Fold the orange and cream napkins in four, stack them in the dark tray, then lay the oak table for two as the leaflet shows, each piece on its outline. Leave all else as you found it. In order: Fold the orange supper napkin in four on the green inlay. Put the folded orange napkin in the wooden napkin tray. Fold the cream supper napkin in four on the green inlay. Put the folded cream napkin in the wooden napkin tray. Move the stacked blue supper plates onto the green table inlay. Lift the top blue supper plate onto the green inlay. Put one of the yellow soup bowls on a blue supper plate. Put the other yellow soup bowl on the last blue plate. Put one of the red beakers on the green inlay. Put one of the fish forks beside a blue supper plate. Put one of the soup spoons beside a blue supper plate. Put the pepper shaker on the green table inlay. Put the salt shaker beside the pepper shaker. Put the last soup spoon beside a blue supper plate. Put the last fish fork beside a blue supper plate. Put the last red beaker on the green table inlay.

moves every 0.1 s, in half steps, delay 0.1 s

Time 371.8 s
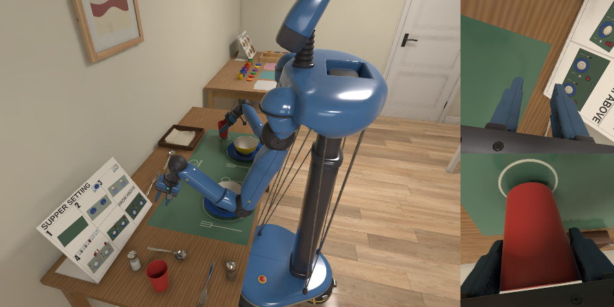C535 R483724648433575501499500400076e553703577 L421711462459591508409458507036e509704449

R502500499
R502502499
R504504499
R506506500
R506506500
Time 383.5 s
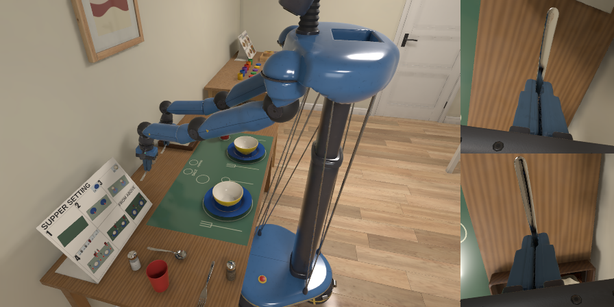C535 R405712583486599502402486515006e490638565 L391712523486599501402486516007e467633484

B476484500
R509492502501500502500 L509492504501500502500 B467478500
L512488505 B463475500
B464476500
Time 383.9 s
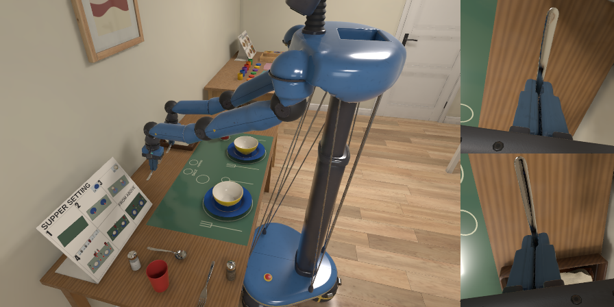C535 R414712586487599502402487515006e500638568 L401713526487599502402487516007e478633487

B471481500
B482488501
hold
hold
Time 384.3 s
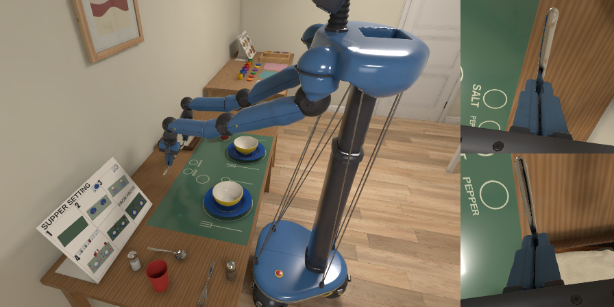C535 R431711592485599502402485515006e515639573 L418711532485599502402485516007e493633492

R493504498
hold
hold
R507494502
